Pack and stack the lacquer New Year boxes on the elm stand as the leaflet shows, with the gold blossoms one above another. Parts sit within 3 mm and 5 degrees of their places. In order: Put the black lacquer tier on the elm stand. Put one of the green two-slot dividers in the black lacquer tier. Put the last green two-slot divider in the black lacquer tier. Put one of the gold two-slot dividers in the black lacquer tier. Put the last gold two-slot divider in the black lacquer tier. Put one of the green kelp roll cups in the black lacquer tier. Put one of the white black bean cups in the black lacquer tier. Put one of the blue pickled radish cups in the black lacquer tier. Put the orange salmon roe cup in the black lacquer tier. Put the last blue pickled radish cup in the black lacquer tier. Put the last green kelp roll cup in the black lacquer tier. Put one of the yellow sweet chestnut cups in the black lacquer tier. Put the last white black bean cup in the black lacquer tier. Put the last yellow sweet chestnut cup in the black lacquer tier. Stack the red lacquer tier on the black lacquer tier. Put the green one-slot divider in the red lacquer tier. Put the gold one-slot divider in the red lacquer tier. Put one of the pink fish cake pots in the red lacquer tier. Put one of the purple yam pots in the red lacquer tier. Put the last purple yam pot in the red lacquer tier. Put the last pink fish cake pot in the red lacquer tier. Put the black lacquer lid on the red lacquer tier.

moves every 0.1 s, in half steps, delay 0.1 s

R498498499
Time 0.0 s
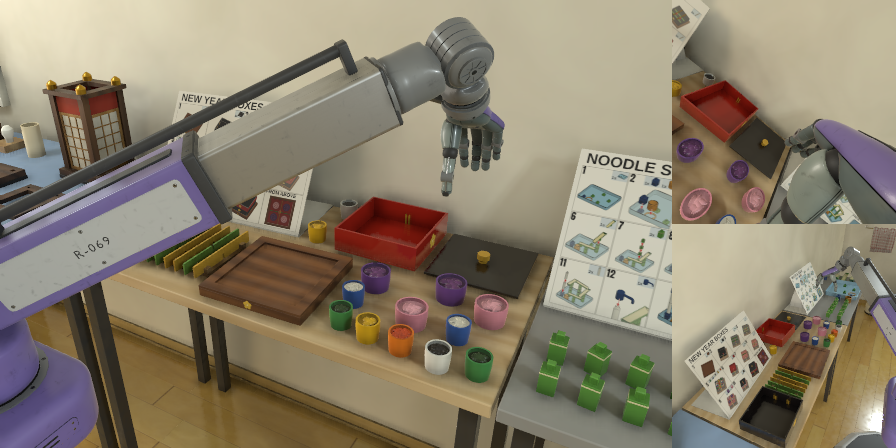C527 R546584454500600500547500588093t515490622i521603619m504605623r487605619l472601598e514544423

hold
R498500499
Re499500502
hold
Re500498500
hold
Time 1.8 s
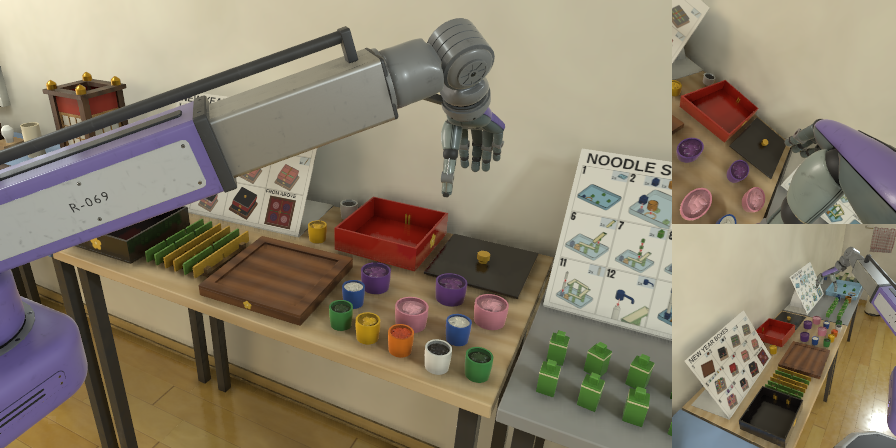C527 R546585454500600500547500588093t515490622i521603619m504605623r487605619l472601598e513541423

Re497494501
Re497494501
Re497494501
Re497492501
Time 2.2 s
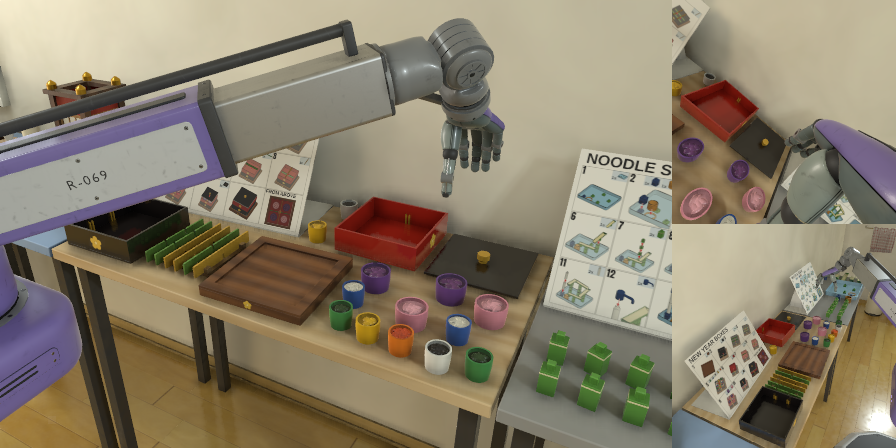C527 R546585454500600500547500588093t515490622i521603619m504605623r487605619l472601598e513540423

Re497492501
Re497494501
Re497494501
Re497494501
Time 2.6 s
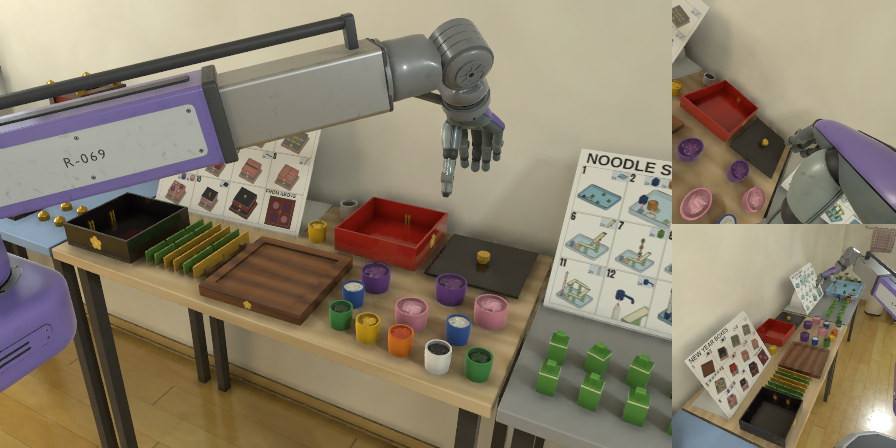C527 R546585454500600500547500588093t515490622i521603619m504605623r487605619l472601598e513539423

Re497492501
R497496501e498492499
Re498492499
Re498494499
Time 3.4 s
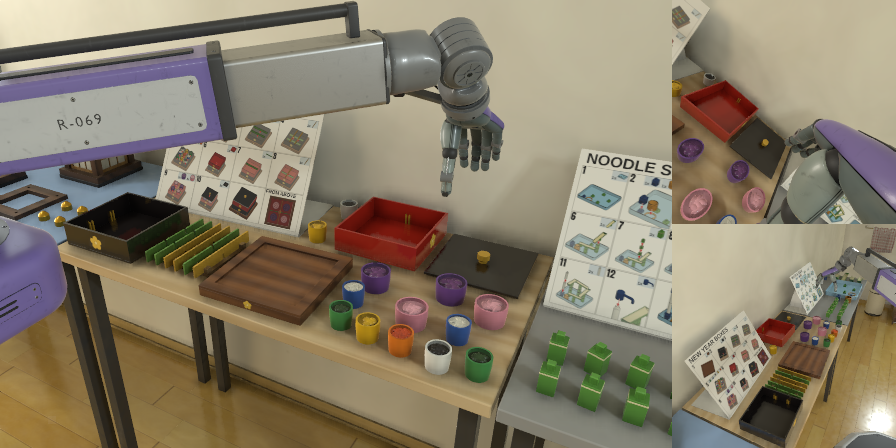C527 R546585454500600500547500588093t515490622i521603619m504605623r487605619l472601598e512537423

hold
hold
hold
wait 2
B500499500
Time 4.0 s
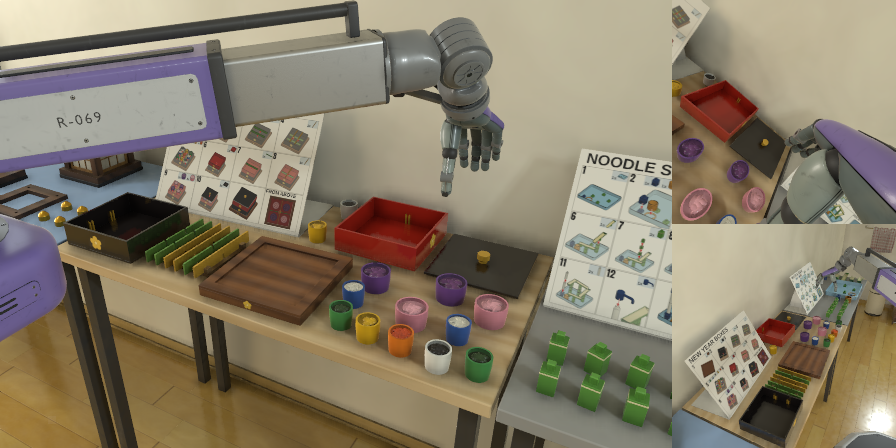C527 R546585454500600500547500588093t515490622i521603619m504605623r487605619l472601598e512537423

R497498503
R496498505 B499498500
B498497500
R497498503 B498497500
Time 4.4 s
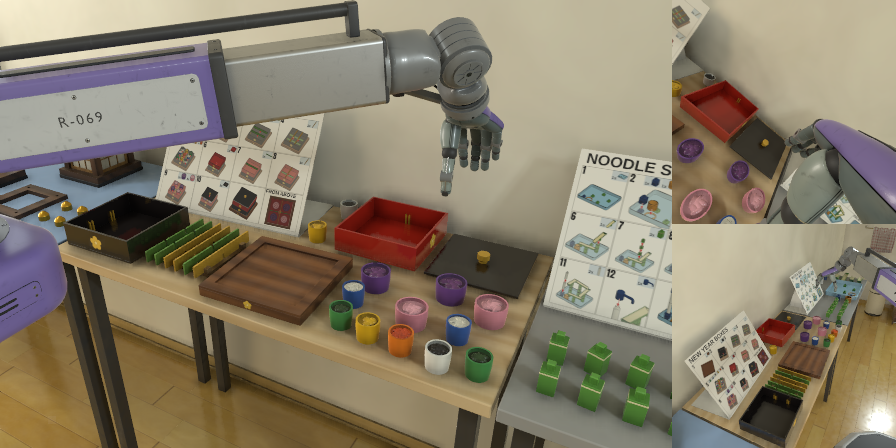C527 R546584454500600500547500588093t515490622i521603619m504605623r487605619l472601598e512537423

R493498506 B499497500
R491498509 B499496500
R492498507 B498495500
R492498507 B497494500
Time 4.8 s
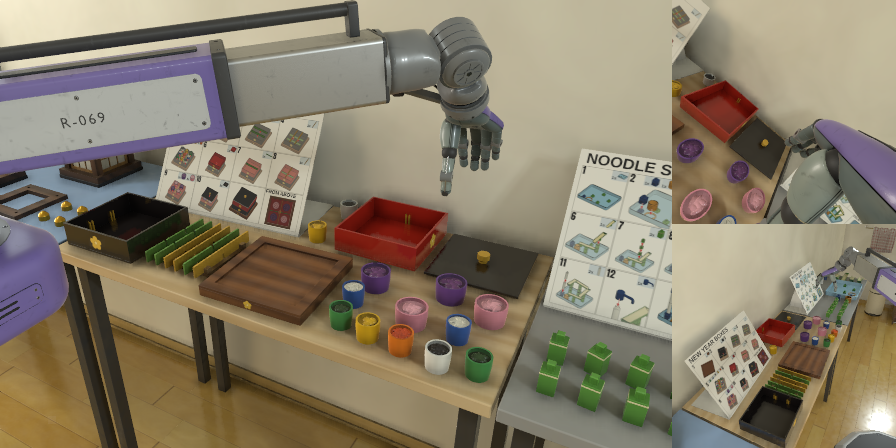C527 R546584455500600500547500588093t515490622i521603619m504605623r487605619l472601598e512537423

R491498509 B497494500
R491498511 B497494500
R488498512 B497493500
R488498512 B497492500
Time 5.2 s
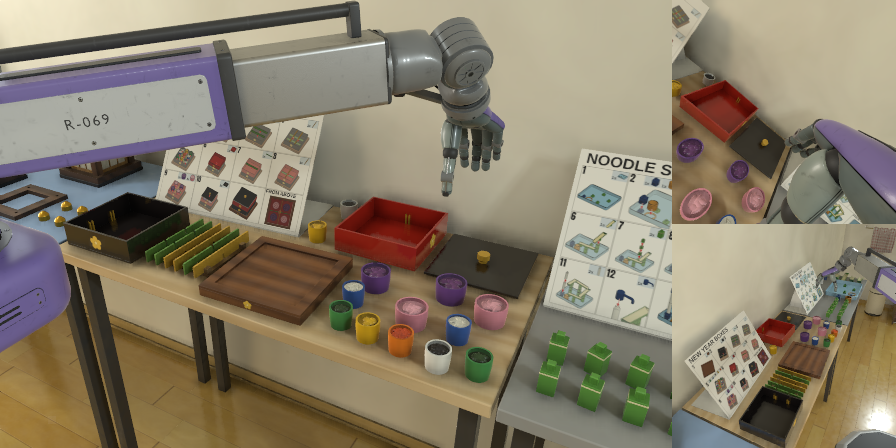C527 R546584454500600500547500588093t515490622i521603619m504605623r487605619l472601598e512537422

R490498513 B497492500
R489498515 B497492500
R487498514 B496491500
R487498514 B496491500
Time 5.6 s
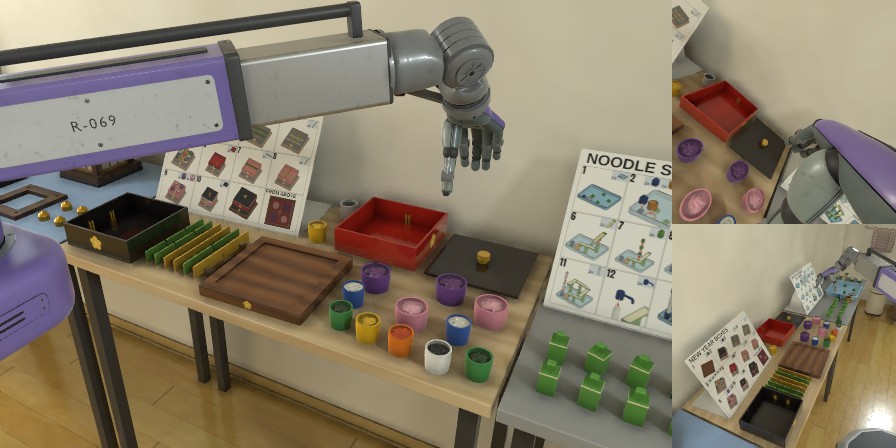C527 R547584454500600500547500588093t515490622i521603619m504605623r487605619l472601598e513536422

R486498516 B496490500
R485498518 B496490500
R485500518 B495489500
R483498519 B495489500
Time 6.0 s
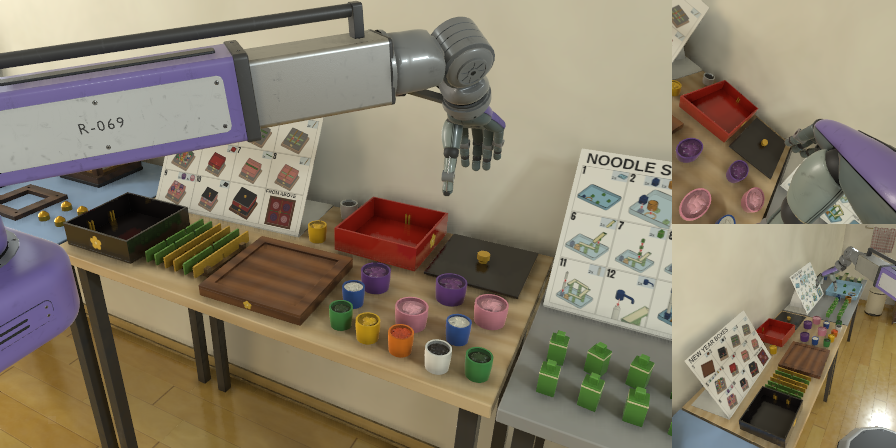C527 R547584454500600500547500588093t515490622i521603619m504605623r487605619l472601598e513536421

R483498519 B495489500
R482498520 B495488500
R482498520 B495487500
R482498520 B494487500
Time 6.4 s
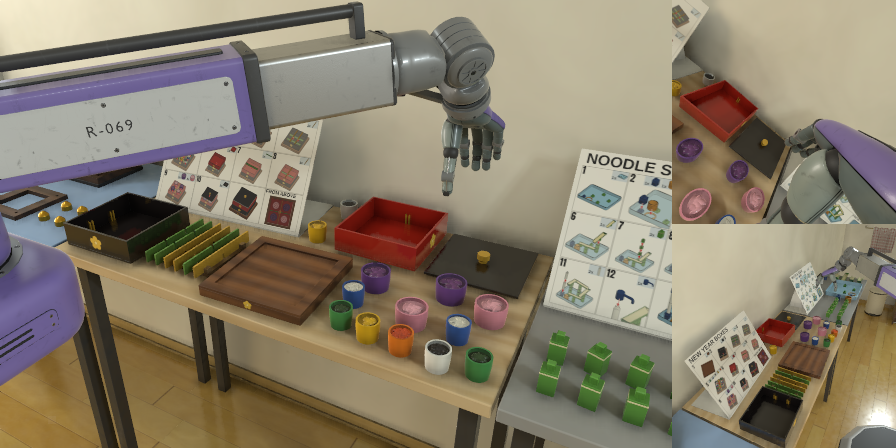C527 R547584454500600500547500588093t515490622i521603619m504605623r487605619l472601598e513537420

R482498520 B494487500
R481498522 B494487500
R480500524 B494486500
R480500524 B494486500
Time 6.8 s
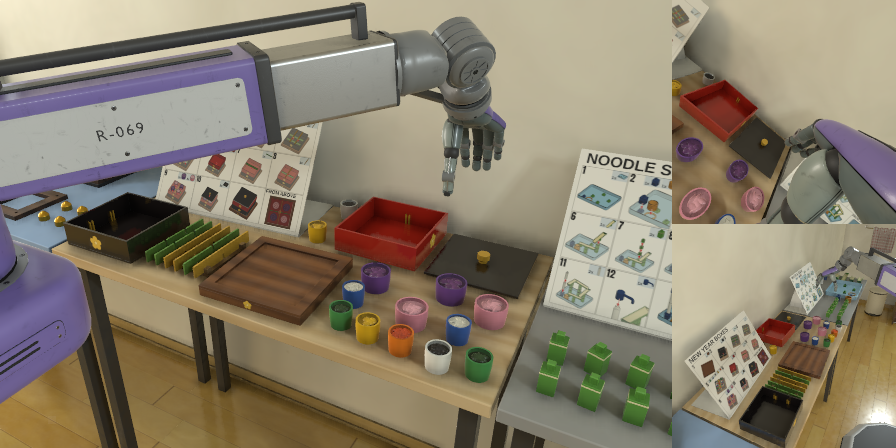C527 R547584454500600500547500588093t515490622i521603619m504605623r487605619l472601598e514537419

R480498524 B494486500
R480498524 B494486500
R479498523 B494485500
R478498525 B494484500
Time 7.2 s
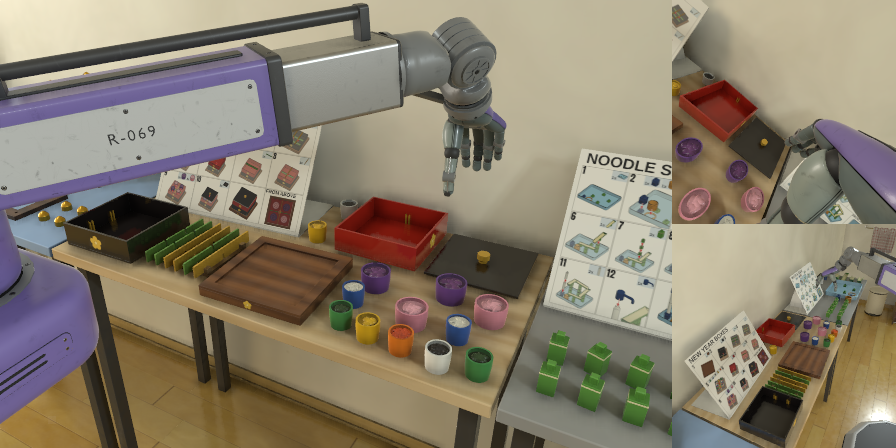C527 R547584454500600500547500588093t515490622i521603619m504605623r487605619l472601598e514537418

R480498524 B493485500
R480498526 B493485500
R477498527 B493484500
R479498528 B493484500
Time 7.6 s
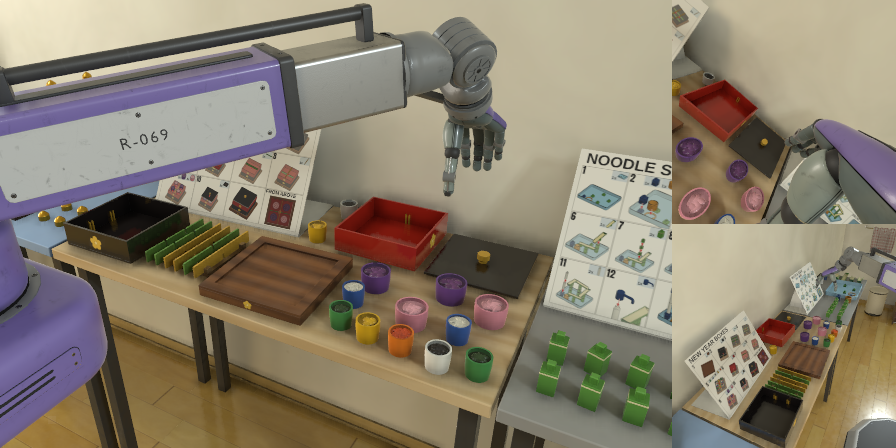C527 R547584454500600500547500588093t515490622i521603619m504605623r487605619l472601598e515537417

R479500528 B493484500
R477498527 B493483500
R478498525 B493483500
R477498527 B493484500
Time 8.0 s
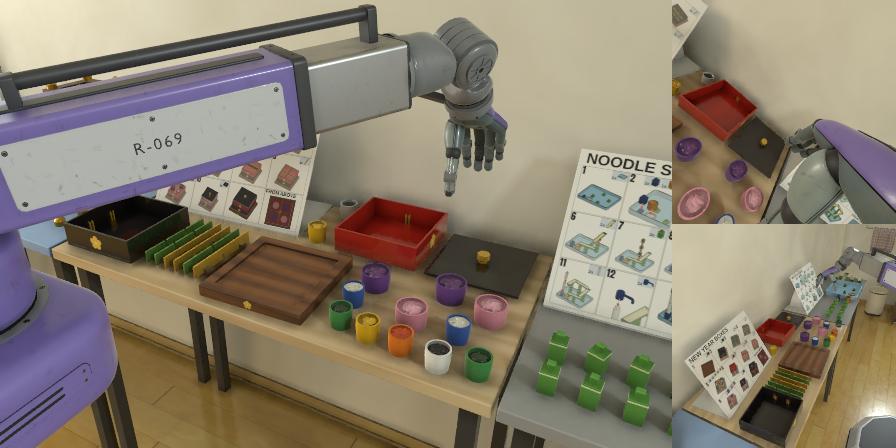C527 R548584454500600500547500588093t515490622i521603619m504605623r487605619l472601598e516537416

R477498527 B493484500
R476498529 B493483500
R479498528 B493483500
R479500528 B493483500
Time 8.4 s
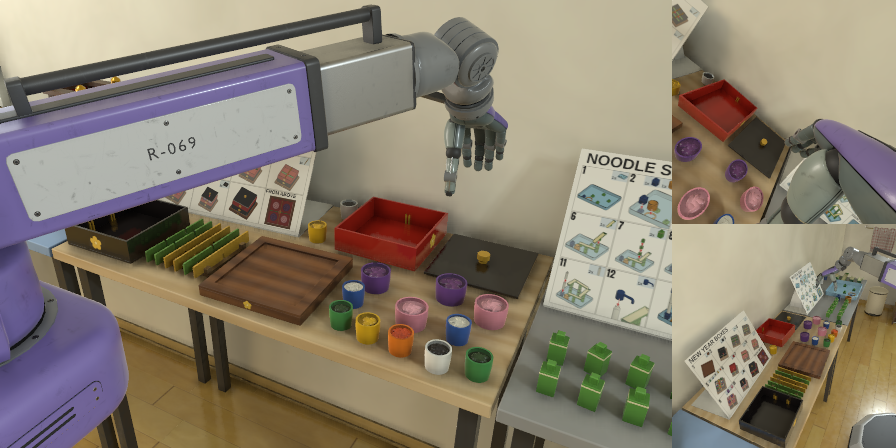C527 R548584454500600500547500588093t515490622i521603619m504605623r487605619l472601598e516537415

R477500527 B493484500
R477498527 B493483500
R477498527 B493483500
R477498527 B493483500
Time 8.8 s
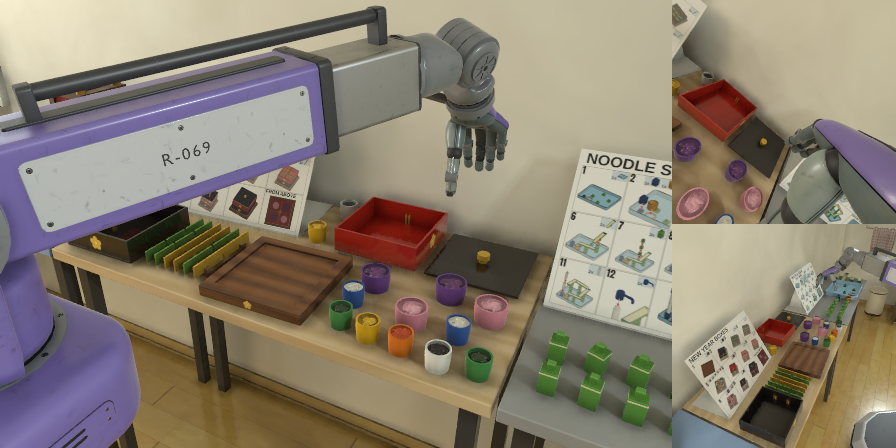C527 R548584454500600500547500588093t515490622i521603619m504605623r487605619l472601598e517537414

R477498527 B493484500
R477498527 B493484500
R480498526 B493484500
R477498527 B493484500
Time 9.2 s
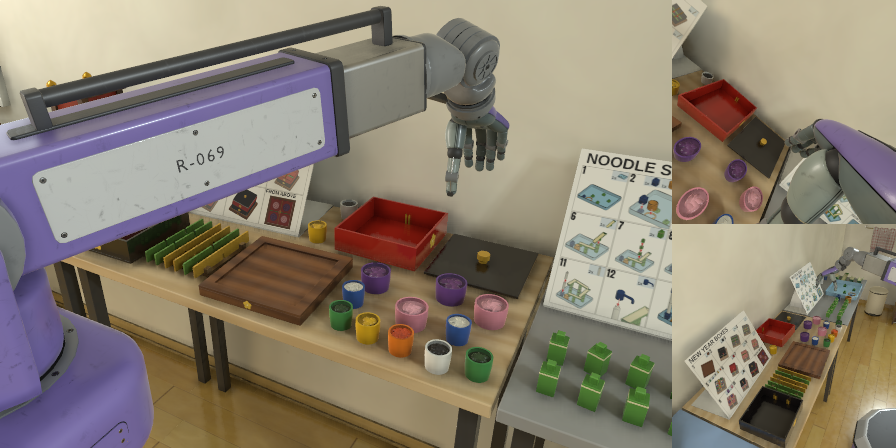C527 R548584454500600500547500588093t515490622i521603619m504605623r487605619l472601598e518537413

R477498527 B493484500
R478500525 B493484500
R480500524 B493484500
R480498524 B493484500
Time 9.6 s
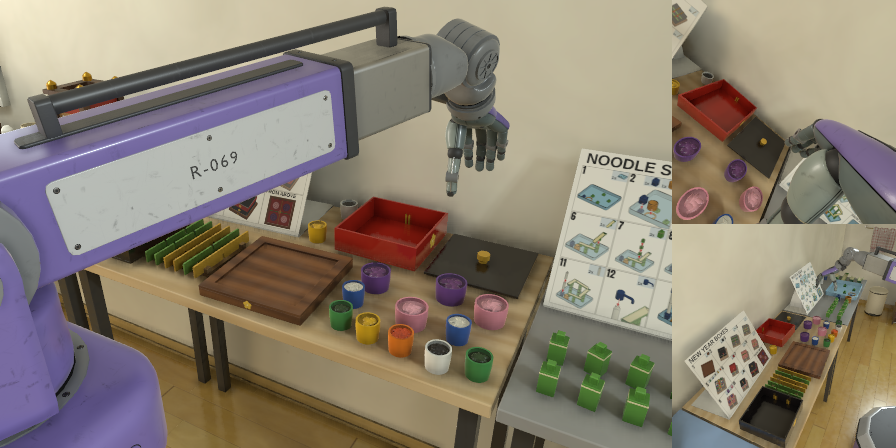C527 R548584454500600500547500588093t515490622i521603619m504605623r487605619l472601598e519537412

R480498526 B493485500
R480498526 B494485500
R479498523 B494485500
R480498524 B494485500
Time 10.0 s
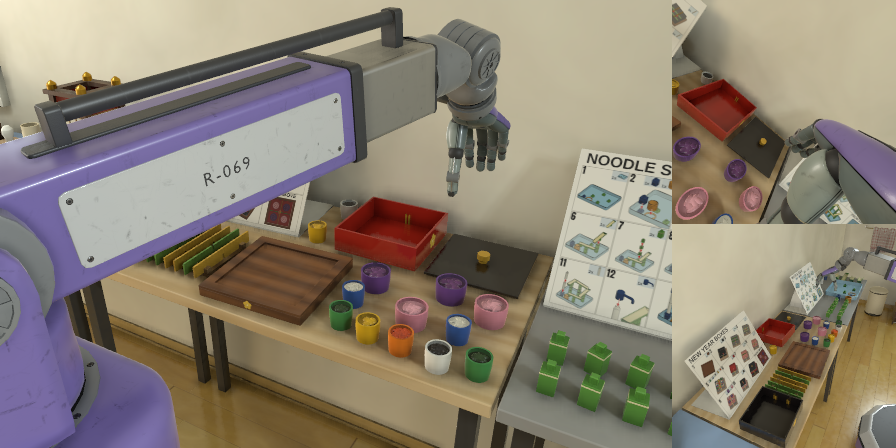C527 R548584454500600500547500588093t515490622i521603619m504605623r487605619l472601598e520537411

R481498522 B494486500
R481498522 B494486500
R481498522 B494486500
R482498520 B494487500
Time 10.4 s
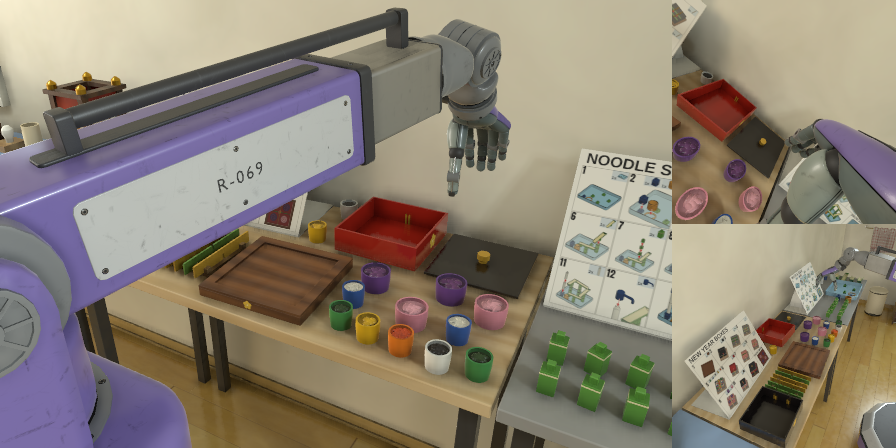C527 R549584454500600500547500588093t515490622i521603619m504605623r487605619l472601598e521537410

R482500520 B494487500
R482500520 B495487500
R485498518 B495488500
R485498519 B495489500
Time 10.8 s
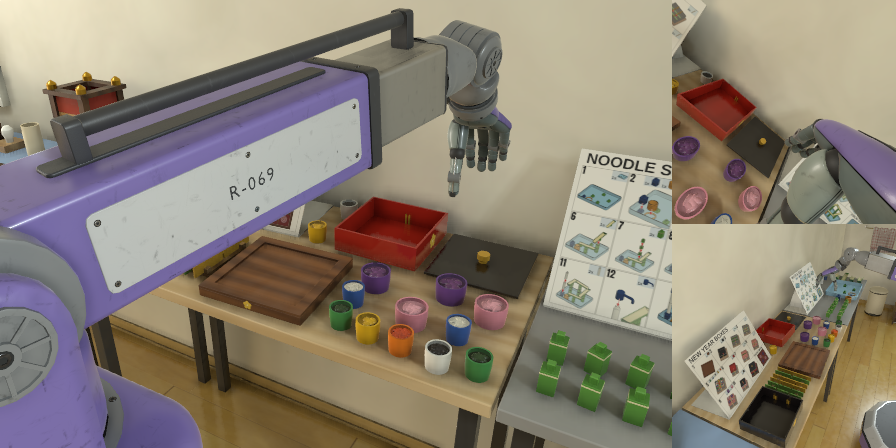C527 R549584454500600500547500588093t515490622i521603619m504605623r487605619l472601598e522537409

R483498519 B495489500
R484498517 B495488500
R486498516 B495489500
R486498516 B496490500
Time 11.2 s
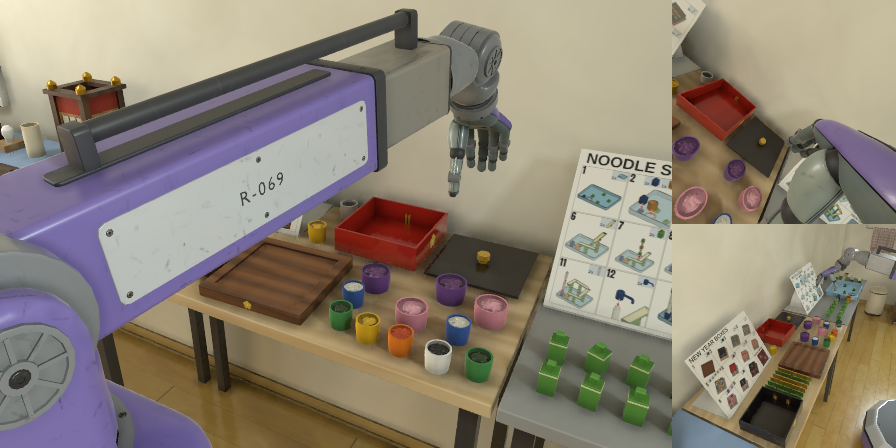C527 R549584454500600500547500588093t515490622i521603619m504605623r487605619l472601598e523537408

R486498516 B496491500
R489498515 B496491500
R488498512 B496491500
R489498510 B496491500
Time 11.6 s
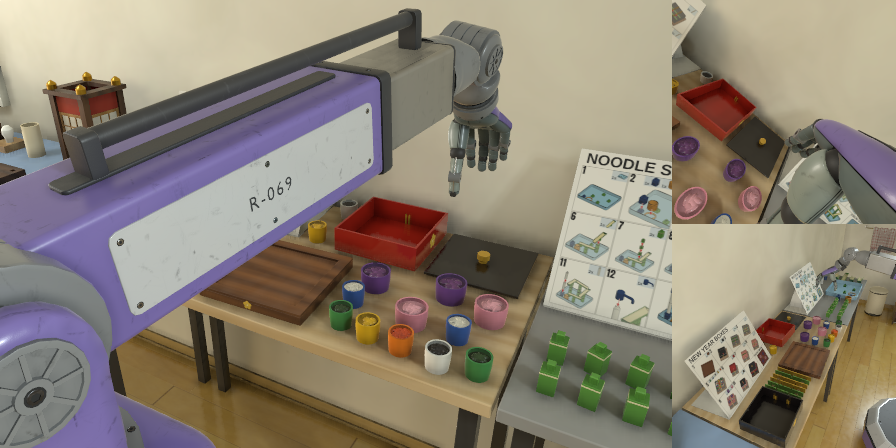C527 R549584454500600500547500588093t515490622i521603619m504605623r487605619l472601598e524537408

R491498511 B497492500
R491498511 B497493500
R491500511 B497493500
R491498509 B497494500
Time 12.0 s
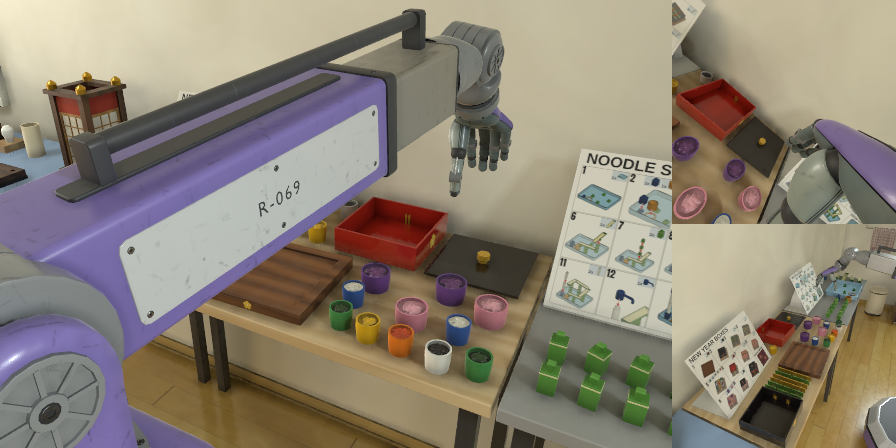C527 R549584454500600500547500588093t515490622i521603619m504605623r487605619l472601598e524537408

R492498507 B498494500
R492498507 B498495500
R493500506 B498495500
R494498504 B498496500
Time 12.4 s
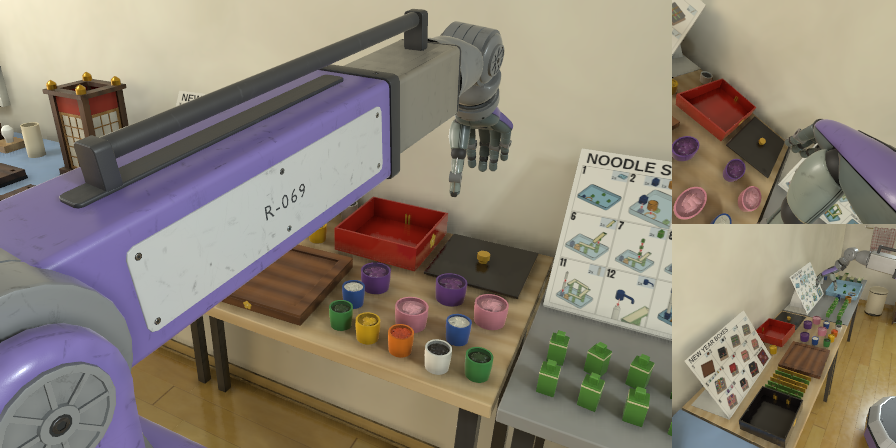C527 R549584454500600500547500588093t515490622i521603619m504605623r487605619l472601598e525537407

R497498503 B498496500
R497498503
R497498501 B499498500
R497498503 B499498500
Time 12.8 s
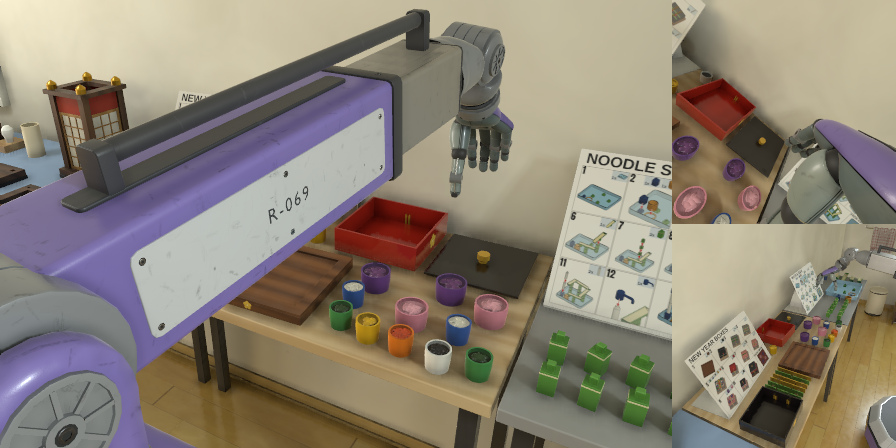C527 R549584453500600500547500588093t515490622i521603619m504605623r487605619l472601598e525537407

hold
hold
hold
hold
hold
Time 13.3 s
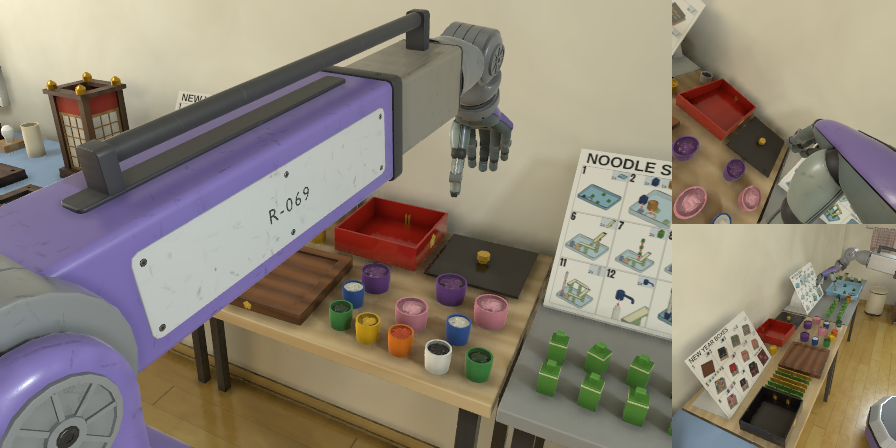C527 R549584454500600500547500588093t515490622i521603619m504605623r487605619l472601598e525537407

R482500505t500503500i500498501m500497500r500497500l500498501
R460502511503498499500t500506500i500495502m500494500r500494500l500496502
R434506521503498497500t500509500i500492502m500491500r500491500l500494503
R415512528505498498500t500510500i500490503m500489500r500490500l500494503
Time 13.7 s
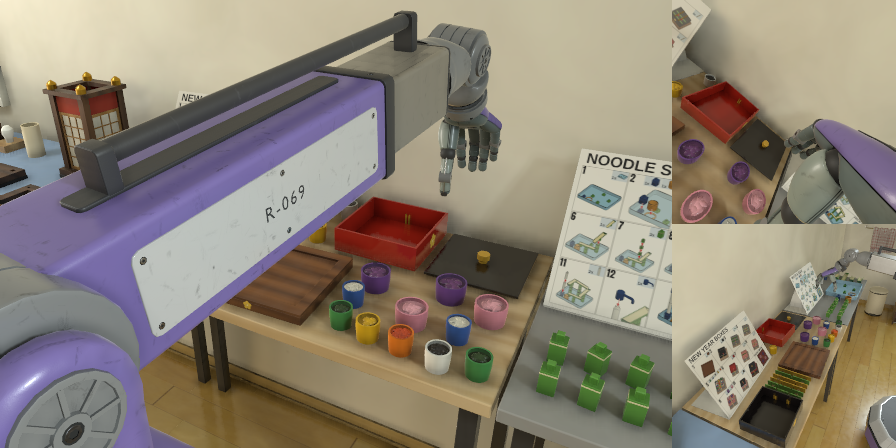C527 R546585455500600500546499589093t515493622i521601620m504602623r488602620l472599599e522537407

R402516533506498496500t500511500i500490502m500489500r500490500
R397518533506496496500t500511500m500489500r500489500l501495502
R395520534507496499500t500510500i500493501m500489500r500489500l501494503
R395522534507498499500t500508500i500492501m500489500r500489500l500494502
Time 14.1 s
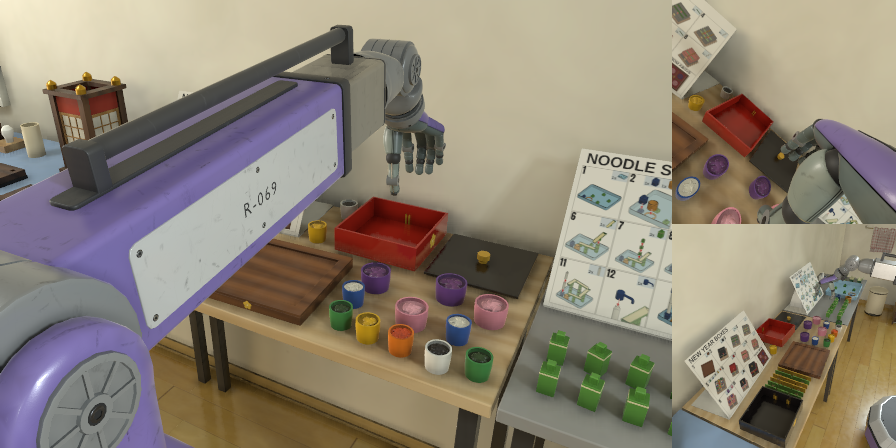C527 R526588462503600504545495589068t515506622i521590623m504589623r488589620l472593603e505541410

R397522535507498499500t500506500i500489500m500489500r500489500l500494502
R397520535507496499500t500505500i500489500m500489500r500489500l500493502
R397522535507496499500t500505500l500494502
R396524532506496496500t500506500i500495500m500495500r500495500l500493502
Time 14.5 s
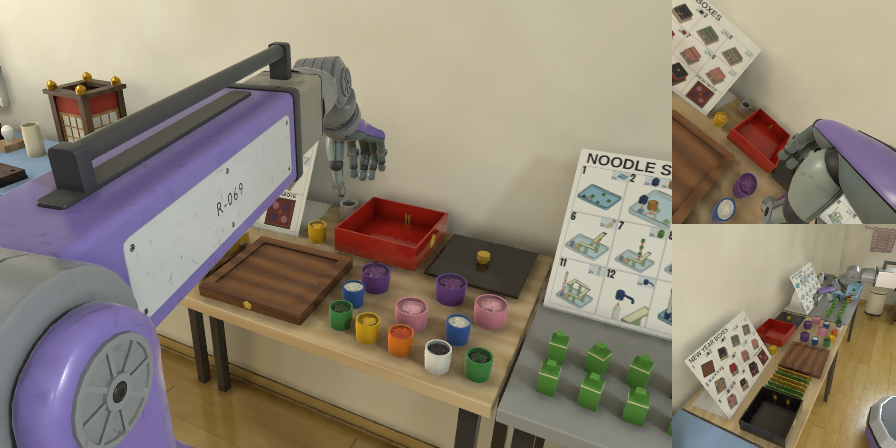C527 R502593470505599509543490590044t515516622i521576623m504573623r488574620l472584606e486546414

R397524535506496496500t500507500i500494500m500496500r500496500l500492502
R397524535507498499500t500507500i500494500l500490501
R397524535507498499500t500498500i500497500m500498500l500495501
R397524533507496499500t501508498i500492499m500496499l500495500
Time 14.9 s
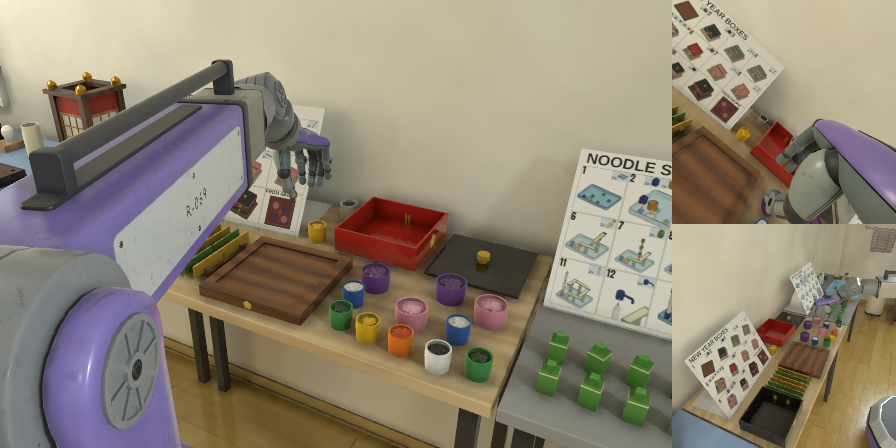C527 R480599478507599514541485590031t515523622i521570623m504569623r488569620l472573608e468552419

R397524533507496499500t500502500i500499500m500499500l500498500
R397524533507496499500t500502500i500499500
R399526534507498499500t500510497i500496499m500498499
R399526534505498498500t500502500i500501500m500501500
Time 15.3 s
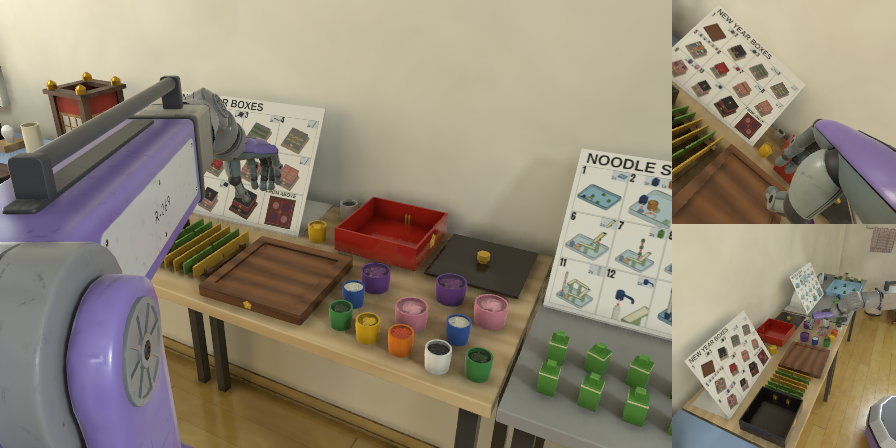C527 R458605485508598519538480590027t515525622i521567623m504567623r488569620l472571608e450558424

R399526534505496498500
R399528534507496499500
R399528534507496499500
R399528534507496499500
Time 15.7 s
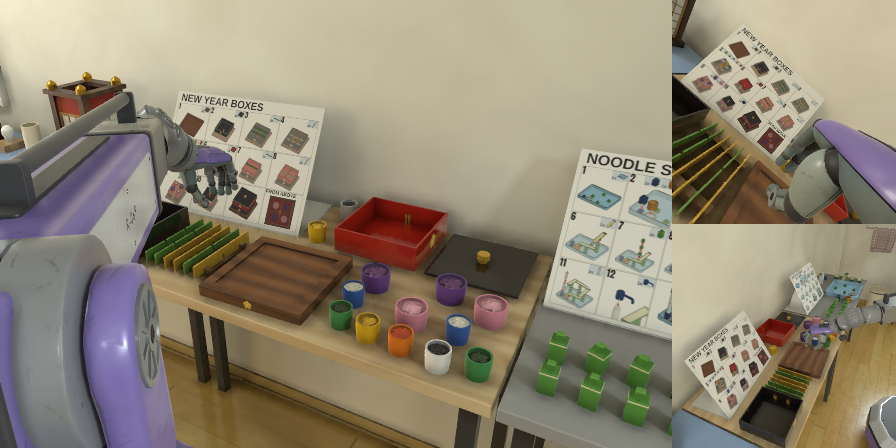C527 R437611493510597523536475590025t515528622i521568623m504568623r488569620l472571608e432565430

R400530532507498499500
R400530532507498499500
R400530532505496498500
R399532534507496499500
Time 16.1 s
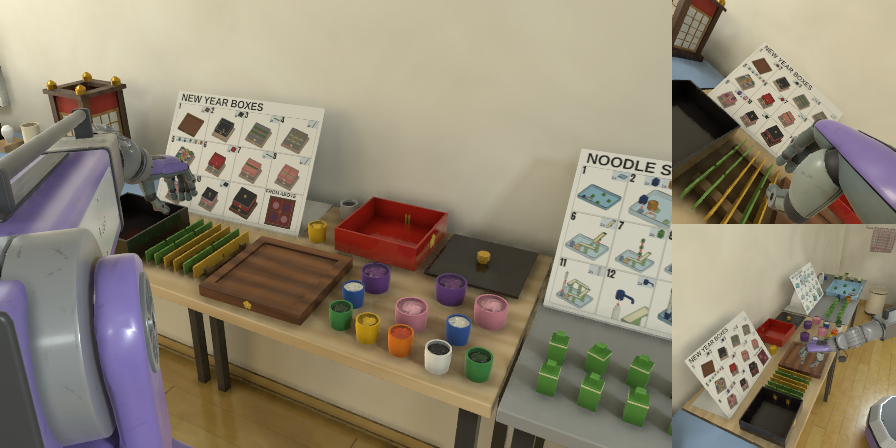C527 R416617500511596527534471589025t515528622i521568623m504568623r488569620l472571608e414572436

R399532534507496499500
R402534533507496499500
R402536533507496499500
R402536533507498499500
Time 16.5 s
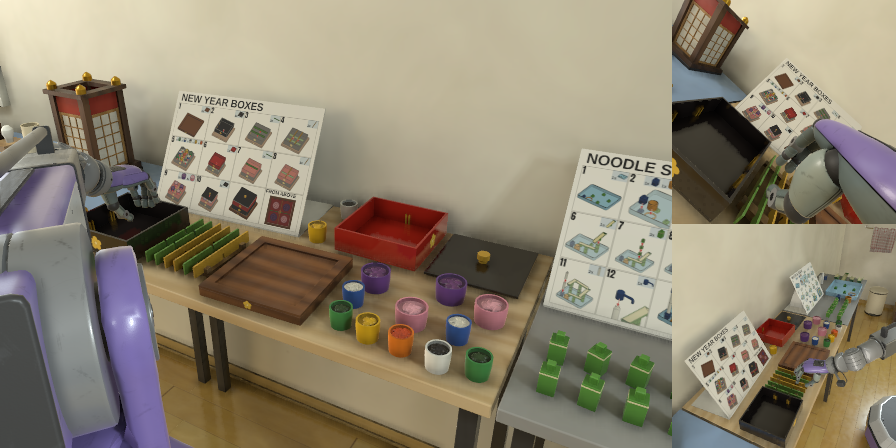C527 R395625508512594532532466589025t515528622i521568623m504568623r488569620l472571608e396580442

R407536531505498498500
R413534529505498498500
R433526522504498500500
R454518514504498500500
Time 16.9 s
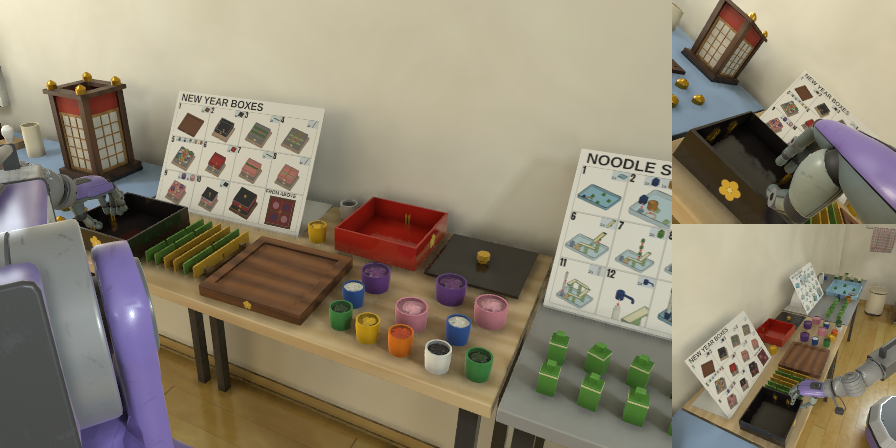C527 R376632515513593536530462588025t515528622i521568623m504568623r488569620l472571608e378589449

R478508505
R493502501
hold
hold
hold
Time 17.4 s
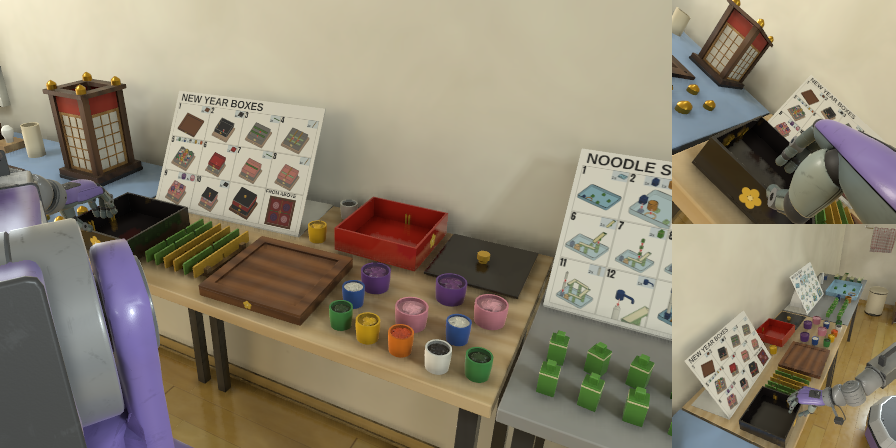C527 R371634516513592537529461587025t515528622i521568623m504568623r488569620l472571608e372592451

hold
hold
R503496497
hold
R501496498
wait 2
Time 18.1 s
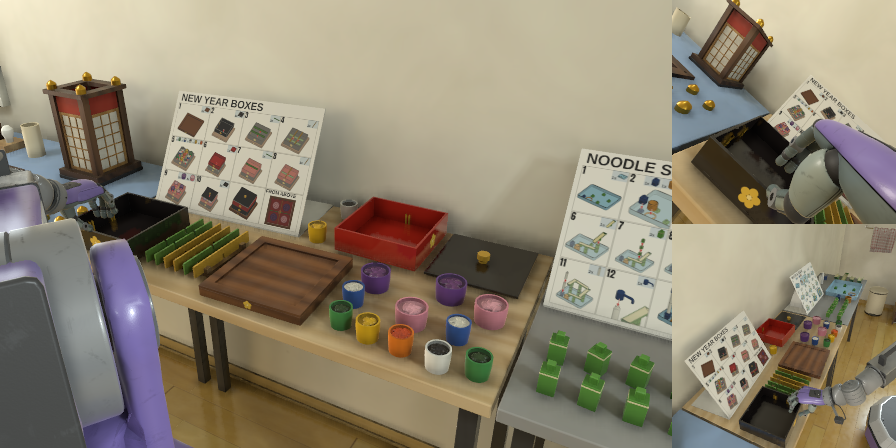C527 R371634516513592537529461587025t515528622i521568623m504568623r488569620l472571608e372592450

R501516498
R501534498
R499546497
R499546497
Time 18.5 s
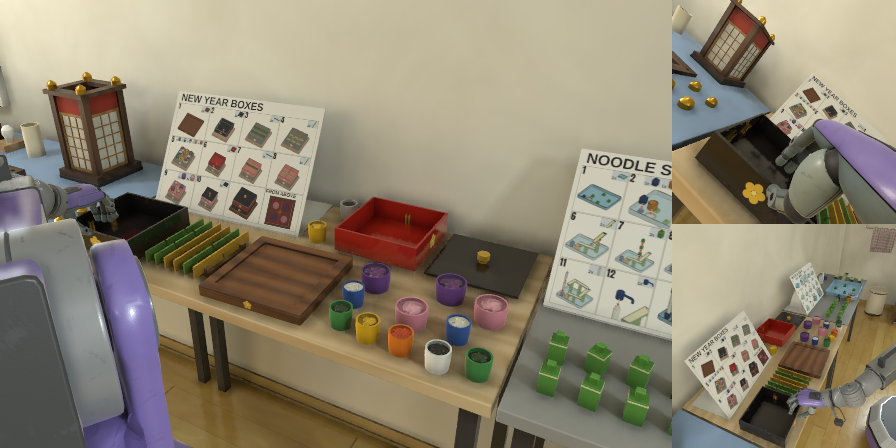C527 R371638516513592537529461587025t515528622i521568623m504568623r488569620l472571608e372596450

R501546498
R502538501
R503522499
hold
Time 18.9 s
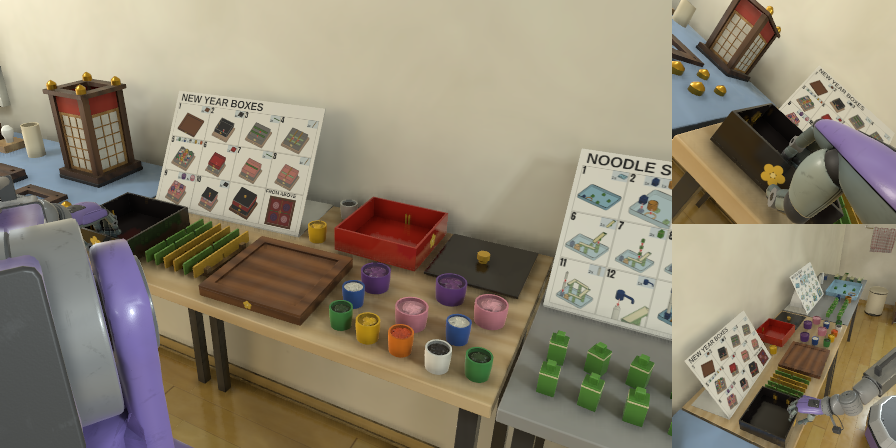C527 R371648516513592537529461587025t515528622i521568623m504568623r488569620l472571608e372604451

hold
hold
Rt500503500i500497500m500497500r500495500l501496500
Rt500505500i500496500m500495500r500494500l501494500
Ri500495500r500494500
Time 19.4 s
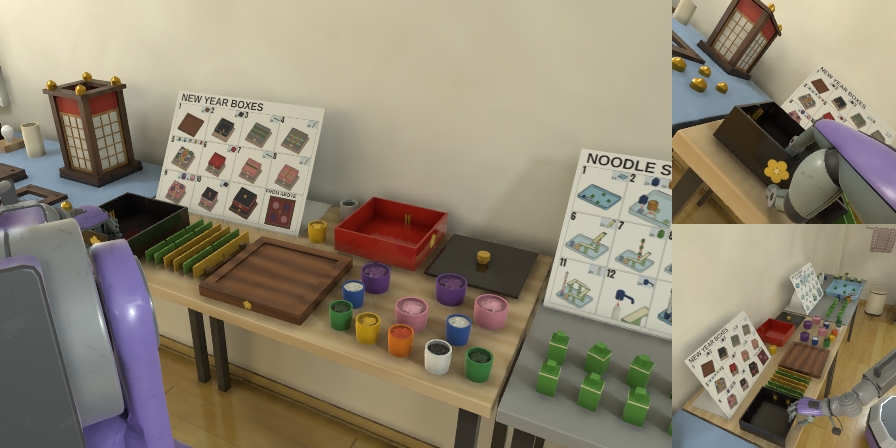C527 R371649516513592537529461587024t515528622i521567623m504567623r488568620l472570608e372605451

Rt500504500i500499500m500495500r500494500l500495500
Rt500504500m500495500r500494500l500495500
Rt499504500m500495500r500494500l500495500
Rt499504500m500495500r500494500l500494500
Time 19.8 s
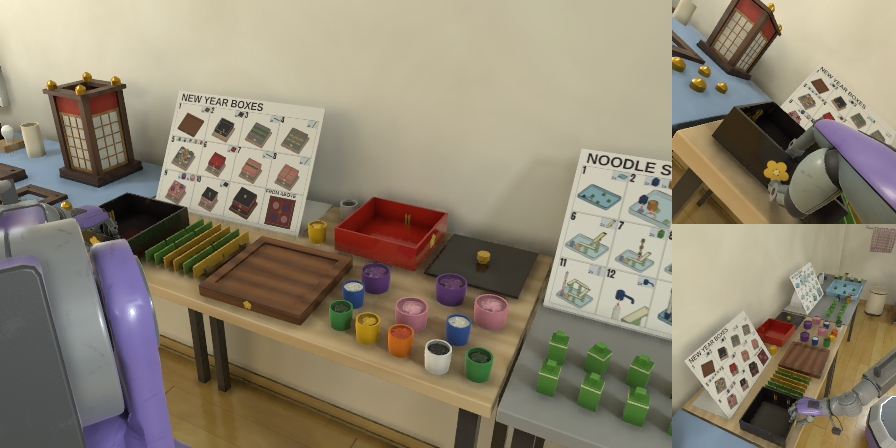C527 R371649516513592537529461587014t516534622i521565623m504561623r488559620l473563608e372605451

Rt500504500m500495500r500494500l500494499
Rt500504500m500495500l500499500
Rt500501500i500498500m500497500r500499500
Rt501508497i500493499m500499499r500501499
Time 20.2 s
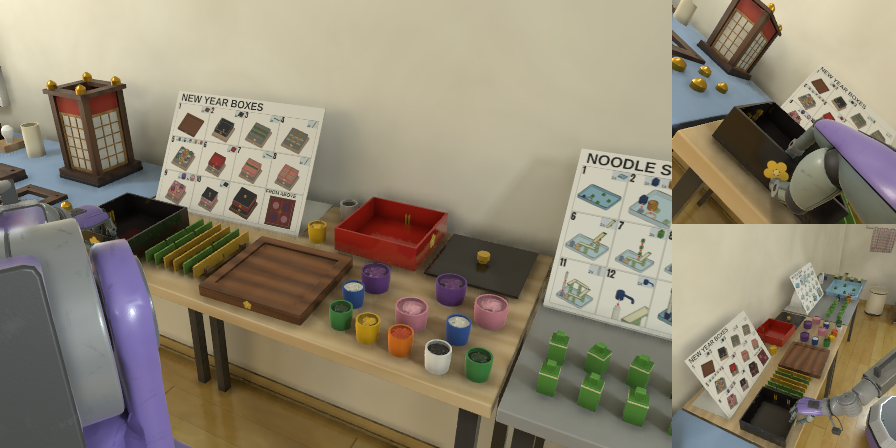C527 R371649516513592537529461587008t515537622i521566623m504554623r488553620l472558608e372605451

Rt502515493i499489498m500498498l500498500
Rt502520491i499487497m500496497l500497500
Ri499489497
Rt502520491m500496498l501498500
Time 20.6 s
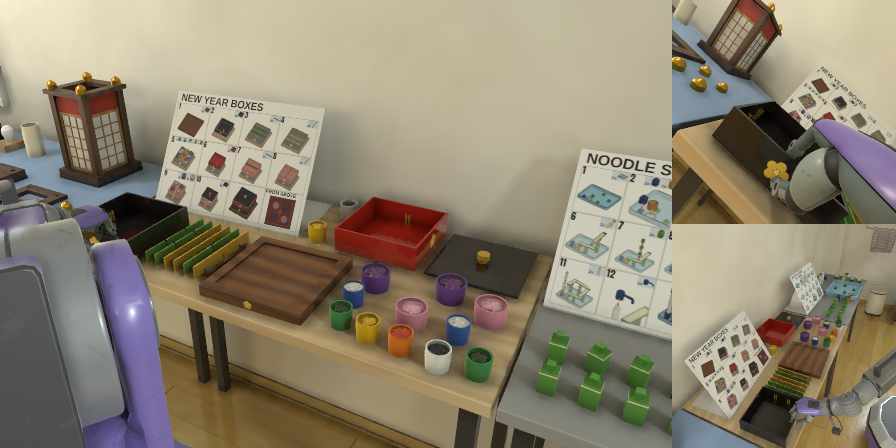C527 R371649516513592536529461587005t515538622i521562623m504554622r488553619l472558608e372605451

Rl501498500
R501488498i500494498
R501472498
R504452495
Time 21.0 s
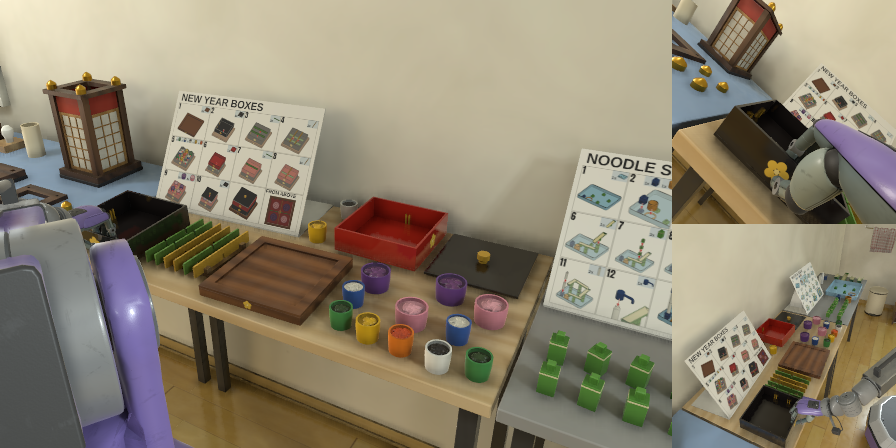C527 R371648516513592536529462588002t515539621i520559622m503553622r488554619l472557607e372604451

R512434492
R527426484
R546430475504498500500
R564442465
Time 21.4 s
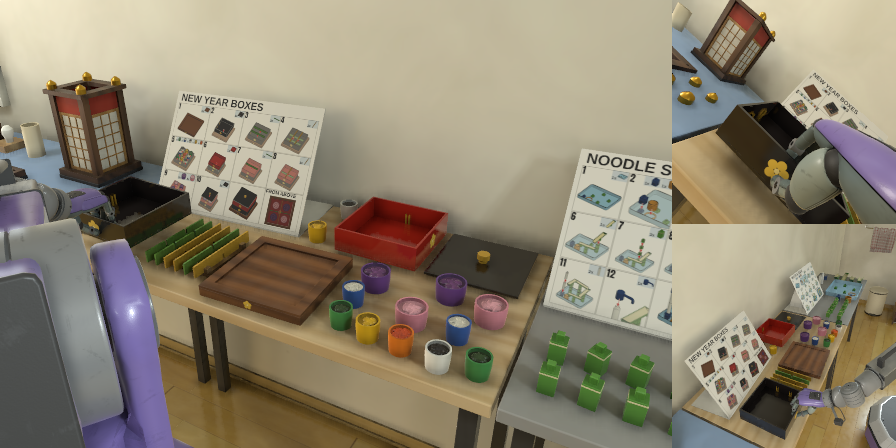C527 R374637514512592536529462588002t516539621i521560622m503554622r488554619l473556607e375594449

R575460459
R581476456504500500500
R584484455t501518492i500493499m501495498l499499500
R584492455505500498500
